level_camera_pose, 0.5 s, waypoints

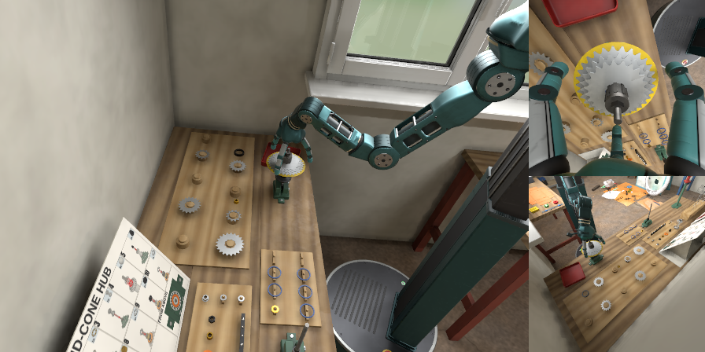R 162 747 955, 2 100 -2, 55 -3 -83, 148, tips 0 -84 152, 73 42 153, -73 42 153. Base. Camera 914, 7 66 75, 99 -11 0
R540687489502600498555497417148t500500500i500500500m500500500 B500500500

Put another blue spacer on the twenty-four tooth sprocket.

R540671485500600500558500419115t500518500i482490500m519489500
